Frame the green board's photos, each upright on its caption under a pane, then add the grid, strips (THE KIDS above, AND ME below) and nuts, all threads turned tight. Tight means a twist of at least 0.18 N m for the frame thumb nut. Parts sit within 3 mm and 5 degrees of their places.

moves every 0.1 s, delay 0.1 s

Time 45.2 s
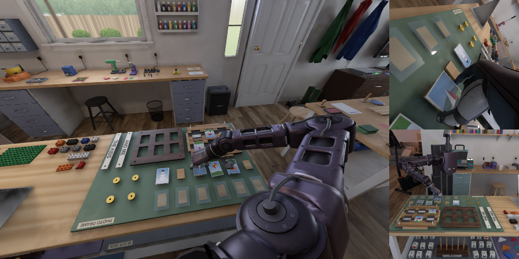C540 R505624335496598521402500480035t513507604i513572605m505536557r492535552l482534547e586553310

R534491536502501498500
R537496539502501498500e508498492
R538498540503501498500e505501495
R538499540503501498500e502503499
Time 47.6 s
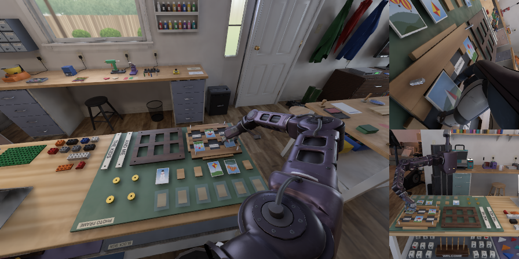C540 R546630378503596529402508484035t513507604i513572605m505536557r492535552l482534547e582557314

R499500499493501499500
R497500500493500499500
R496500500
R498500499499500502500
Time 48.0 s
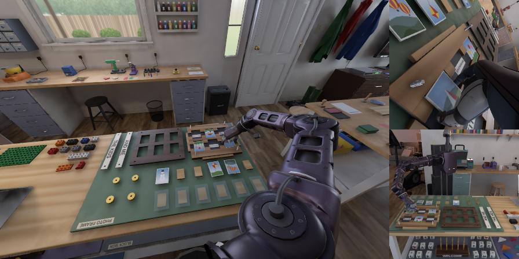C540 R546631378504597522402507483035t513506604i513571605m505536557r491535551l482534546e579559316

R499501499500500504500
R500502499499500506500
R501502500499500506500
hold
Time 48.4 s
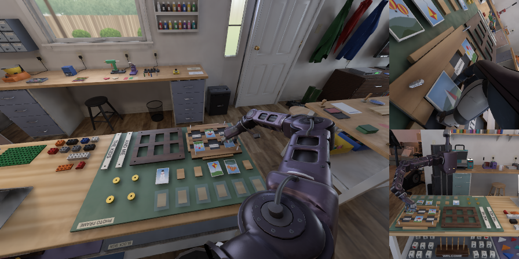C540 R546631378498598521401501483035t513506604i513571605m505536557r491535551l482534546e578560317

hold
R499500499500500500500
hold
hold
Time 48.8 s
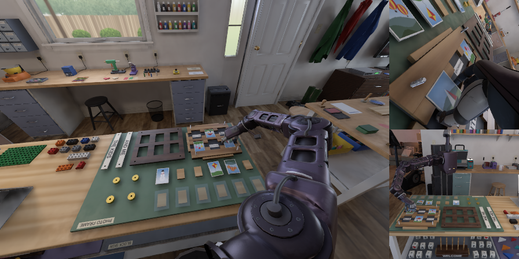C540 R546631378496598521401499483035t513506604i513571605m505536557r491535551l482534546e578560317

Rt500502500i500498500
Rt501500500i500500501
Rt500498500i500502500
Rt500496500i500504500
Rt500494500i500506499m500500501r500500501l500500501
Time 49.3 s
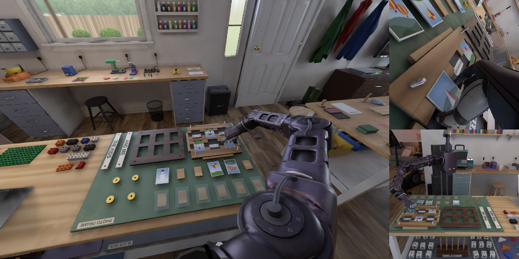C540 R546631378496598521401499483038t513505604i513573605m505536557r491535551l482534546e578560317

Rt500494500i500505500m500500503r500500502l500499502
Rt500495500i500502500m500500504
Rr500500502l501499502
R499494499t499500500m500500502r500500502
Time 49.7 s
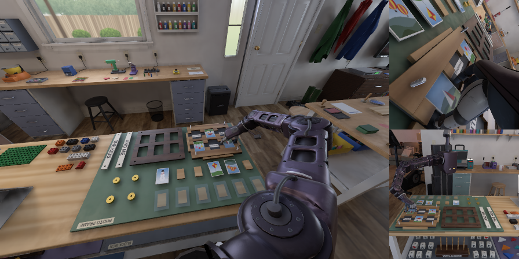C540 R546631378496598521401499483046t513498604i513578605m505536561r491534553l482533548e578560317

R499484499t500502500
R498476496499500500500t500503500l500500501
R495473491498500500500r500500501
R489478481495499499500
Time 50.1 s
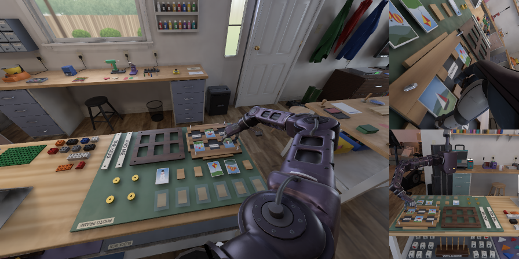C540 R545624377496598520401499483044t513501604i513578605m505536562r491534555l482533550e581557314

R481486468491498498500
R475494459487498498500
R473498455486498498500
R472500454486498497500
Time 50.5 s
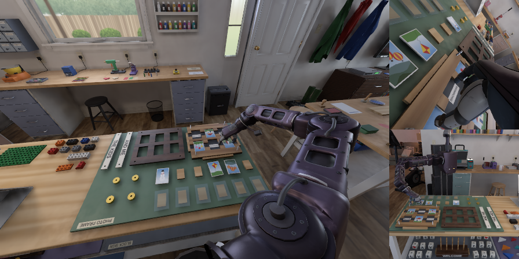C540 R537621362498600505402499481043t513501604i513578605m505536562r491534555l482533550e585554310

R473500454486498497500
R473501455486498497500
R474502456486498497500
R479508464489499498500
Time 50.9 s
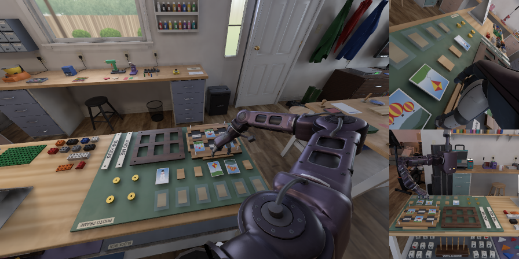C540 R527621344504599487402501478043t513501604i513578605m505536562r491534555l482533550e586553310

R486516477493499499500
R493518489496500500500
R497511496498500500500
hold
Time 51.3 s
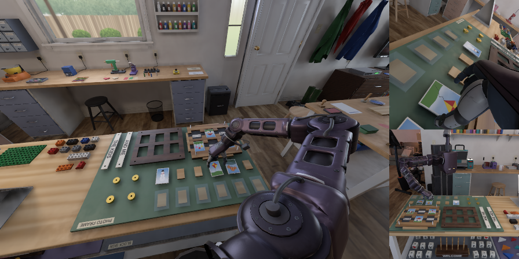C540 R524627337505598480402500478043t513501604i513578605m505536562r491534555l482533550e585555311

hold
R498507499
R497514500
R497516500500501500500
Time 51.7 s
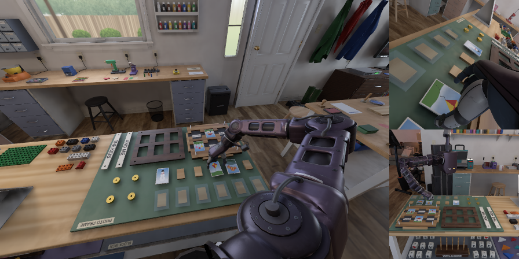C540 R523629337505598480402500478043t513501604i513578605m505536562r491534555l482533550e584556312

R498512500
R499507499
hold
hold
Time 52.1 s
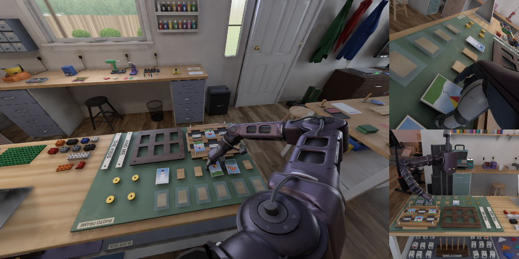C540 R523633337504598480402500479043t513501604i513578605m505536562r491534555l482533550e583557313

hold
Rt500505500i500495500
R500499500
Ri500495500
Rt500504500i500495500
R499499499t500504500i500495500
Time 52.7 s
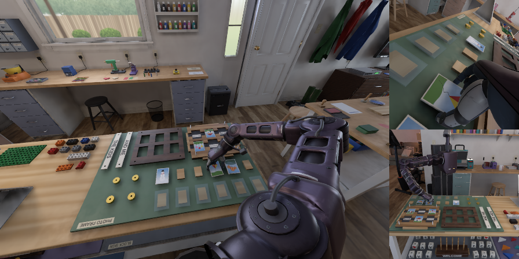C540 R523633337504598480402500479036t513506604i513572605m505536562r491534555l482533550e583557313

Rt500501500i500498500
Rt500503500i500495500m500500499r500500499l501500499
Rt500504500m500500498r500500498l501500498
Rt500505500m500500497
Rr500500498l500500498
R499499500m500500498r500500498
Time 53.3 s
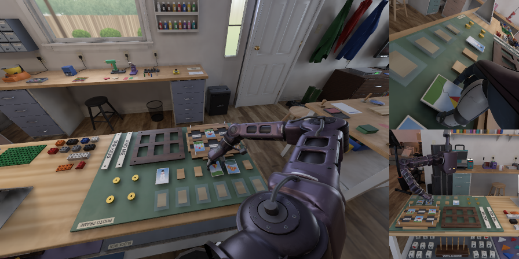C540 R523632337504598480402500479035t512506604i512571605m505536559r491534553l482533548e583557313

R499497500l500501498
R499491499
R499484499
R500478501500502500500
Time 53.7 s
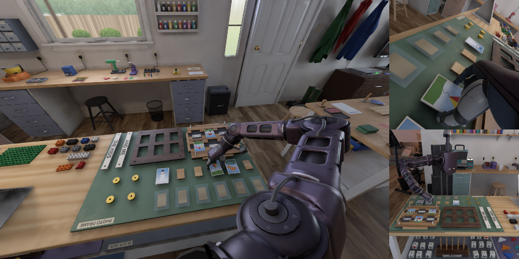C540 R523629337504598480402500479035t512506604i512571605m505536558r491534552l482534546e584556312

R501474504500506500500
R503476509500514500500
R506484517499525501500
R508492522499532501500
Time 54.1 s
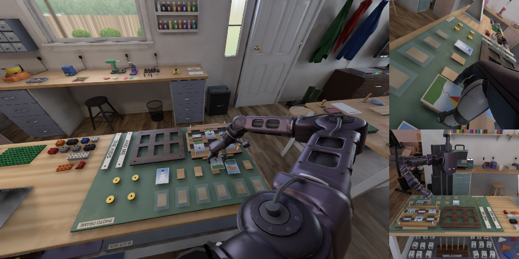C540 R524621341500598479400500497035t512506604i512571605m505536558r491534552l482534546e587552308

R509497525499536501500
R508499525500537501500
R508499525500537502500
R508499524500537502500
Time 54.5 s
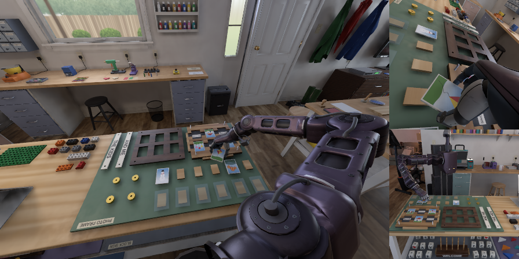C540 R527620351488597481411498545035t512506604i512571605m505536558r491534552l482534546e590548304

R509500525500537501500
R508500523500535501500
R506500520501530501500
R504499517501527501500e496492504
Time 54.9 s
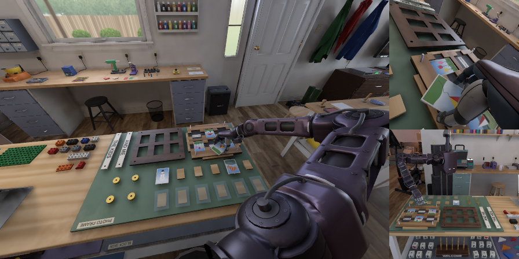C540 R531620361479597489441497581035t512506604i512571605m505536558r491534552l482534546e590544304

R504500516500526501500e498501503
R505499517500528501500e502509499
R505500519501530501500
R506499522501533501500
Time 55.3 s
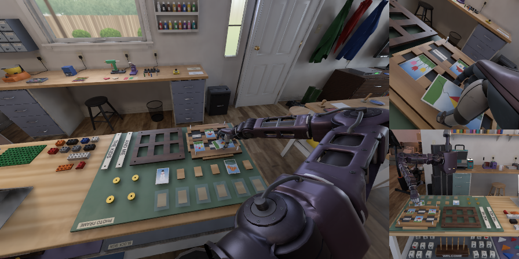C540 R532620368475597497474496597035t512506604i512571605m505536558r491534552l482534546e590546304

R507499524502535501500
R507499525502537501500
R507499525502538500500
R507499524502538500500
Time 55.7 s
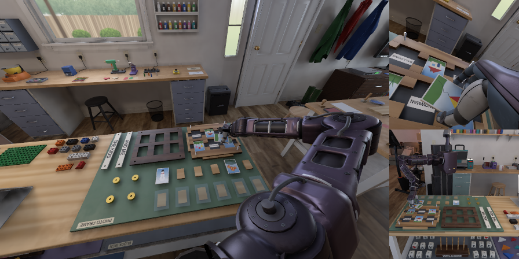C540 R535620378476596511523495597035t512506604i512571605m505536558r491534552l482534546e587551308

R507500524502537500500
R506500524501537500500
R506500524501536500500
R504500519501530500500
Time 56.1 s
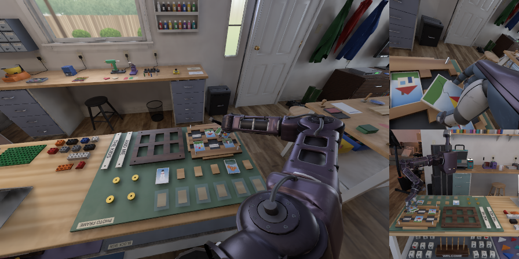C540 R539620388484596523567493574035t512506604i512571605m505536558r491534552l482534546e578559317

R503500513501522500500
R502500510501517499500
R501500509500515499500e482500513
R501501510500516500500e478490516
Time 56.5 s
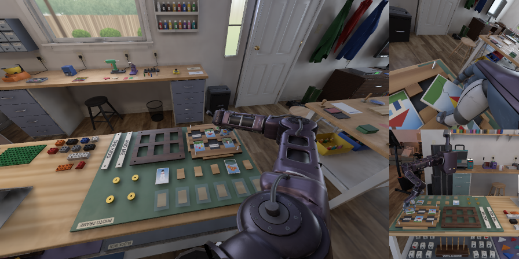C540 R540620393491596527584493554035t512506604i512571605m505536558r491534552l482534546e571563322

R503499512501518500500e474481519
R504499513501520499500e469480519
R505498514501521499500e466485519
R503502512501519499500e467492515
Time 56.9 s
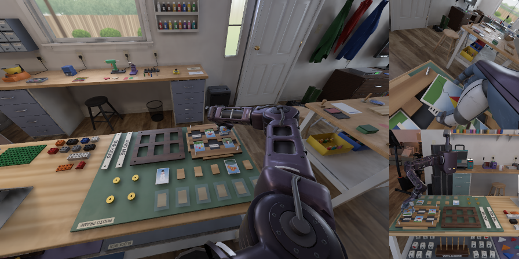C540 R542621399499596529595492530035t512506604i512571605m505536558r491534552l482534546e559556329

R502507510501515499500e471500511
R501506505500509499500
R501503501500504500500
hold
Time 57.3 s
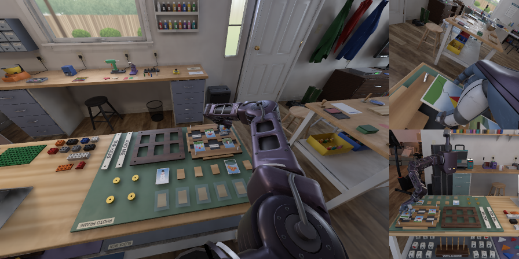C540 R542623402504595530598491516035t512506604i512571605m505536558r491534552l482534546e551556332

hold
hold
R501507499500500499500
R502514499500500498500
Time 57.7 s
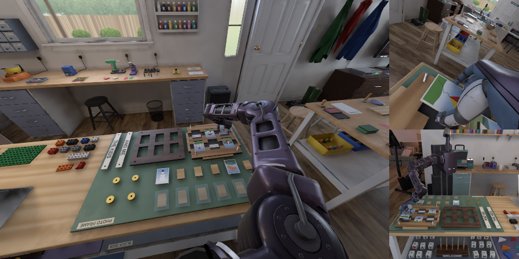C540 R543623402504595530598491515035t512506604i512571605m505536558r491534552l482534546e551557332

R501517499
R499514499
R499509499
R500505499
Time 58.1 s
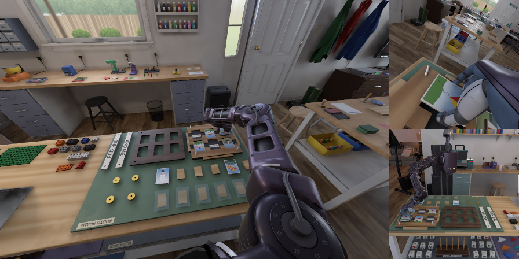C540 R543630402505595530598490515035t512506604i512571605m505536558r491534552l482534546e548560333

R500502498
R500500496
R500500497496500499500
R500500499492500499500
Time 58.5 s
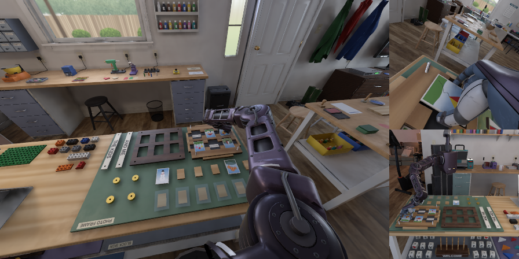C540 R543630401506596528598490516035t512506604i512571605m505536558r491534552l482534546e548560333

R498500500
R497500500497500500500
R498500499499500502500
R499501499499500504500
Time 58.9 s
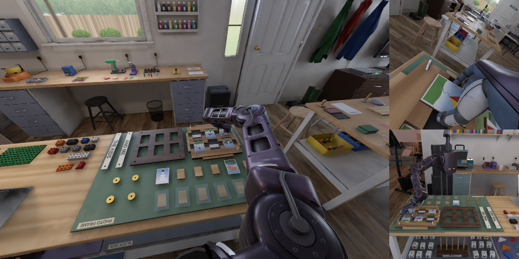C540 R543631401505597522598491516035t512506604i512571605m505536558r491534552l482534546e546561333

R500501500500500506500
R501501500500500506500
R501501499500500504500
R500500499
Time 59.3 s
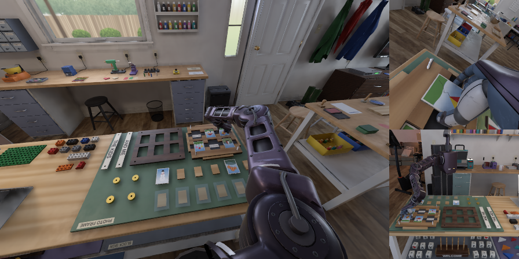C540 R543631402498598521599498516035t512506604i512571605m505536558r491534552l482534546e548561333

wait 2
Rt500502500i500497500
Rt501500500i500499500
Rt500498500i500502500
Rt500496500i500505500
Rt500494500i500506500m500500501r500500501l500500501
Rt500494500m500500503r500500502
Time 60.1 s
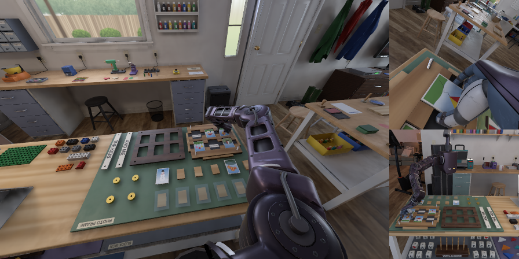C540 R543631402498598521599499516039t512504604i512575605m505536558r491534552l482534546e548561333

hold
Rm500500503r500500502l500500501
R500493499t500501500r500500502l500500501
R500483499l500500501
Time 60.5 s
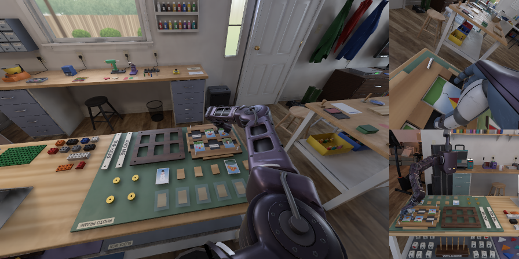C540 R543631402498598521599499516046t512499604i512578605m505536561r492534554l482534548e548560333

R500475497499497500500t500502500l500500501
R501472493498492500500
R500478487496483499500
R501488481495473498500l501500501e537488485
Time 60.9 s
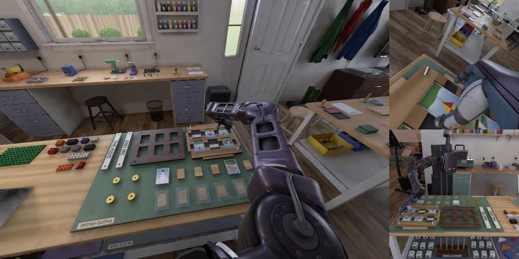C540 R543622400497598519597499523044t512500604i512578605m505536562r492534555l481534549e556555330

R501496477494466497500
R501499475494465497500
R500500475494464496500l500499501
R499499475494464495500
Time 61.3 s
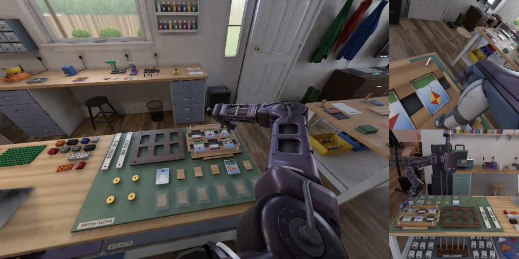C540 R543621391494599509577498563044t512501604i512578605m505536562r492534555l482534549e571554323

R499499475495464494500
R499499475496464494500
R499500475497465494500
R499500475497464493500e524506474
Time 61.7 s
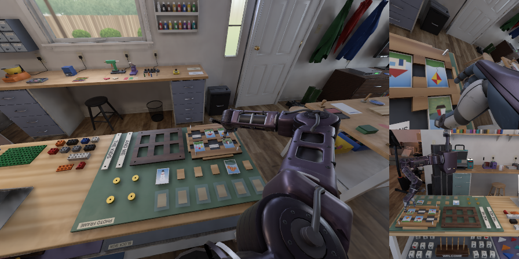C540 R543621382500600502538499593044t512501604i512578605m505536562r492534555l482533550e583555313

R499500475498464493500e522508473
R499500475499464493500e522508472
R499499474500464493500e519506473
R499500474501464492500e518503473
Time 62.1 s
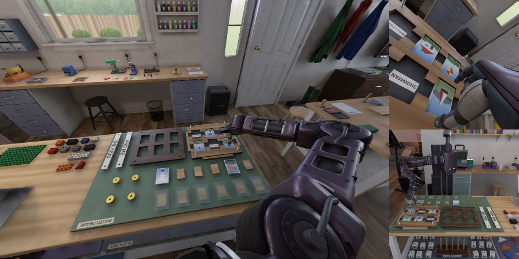C540 R543620372509600502490499599044t512501604i512578605m505536562r492534555l482533550e591557303

R499500474502464493500e517502472
R499500474503464493500
R499500474503464494500
R500501473504464494500
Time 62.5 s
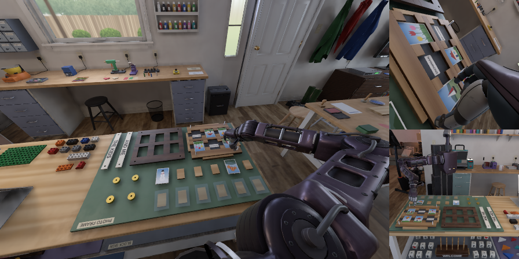C540 R543620362516598512443499582044t512501604i512578605m505536562r492534555l482533550e597557292

R500500474505464495500e509490480
R500500473506463495500e508487482
R500500474506463496500
R501501474506464496500e504490486
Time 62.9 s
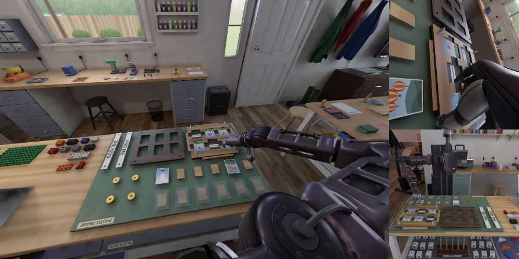C540 R544621352513596526411499545044t512501604i512578605m505536562r492534555l482533550e600552285

R501502475507464497500e506502482
R501502475507465499500e506514479
R500507479506471500500
R499517486504480500500
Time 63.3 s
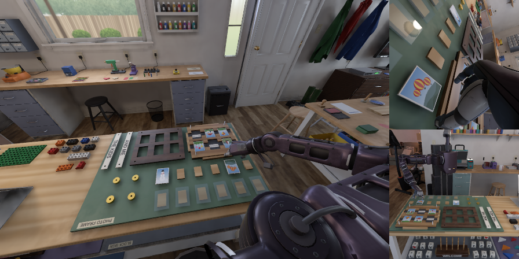C540 R545621343500592539400500500044t512501604i512578605m505536562r492534555l482533550e603555278

R498519493502489500500
R498512498
hold
hold
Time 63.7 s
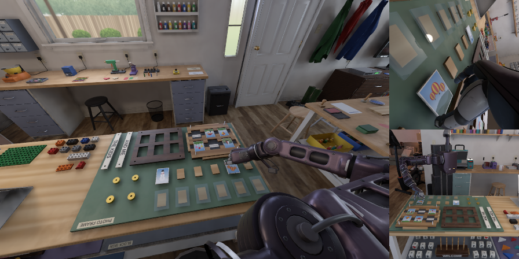C540 R544627340494591541401500486044t512501604i512578605m505536562r492534555l482533550e602558278

hold
R498504499
R496508498499501499500
R497514498
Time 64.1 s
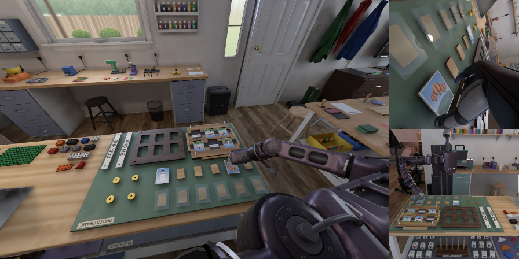C540 R544628340495591540401500487044t512501604i512578605m505536562r492534555l482533550e602558279

R498516499
R499512500
hold
hold
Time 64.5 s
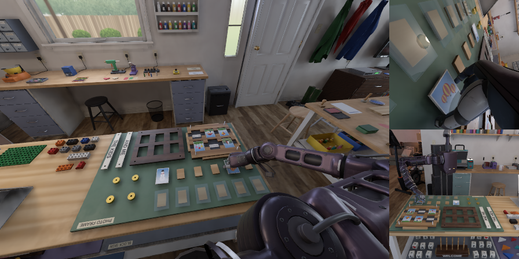C540 R544633340495592540401500487044t512501604i512578605m505536562r492534555l482533550e602559281

hold
hold
hold
R498500500
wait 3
Rt500505500i500490500
hold
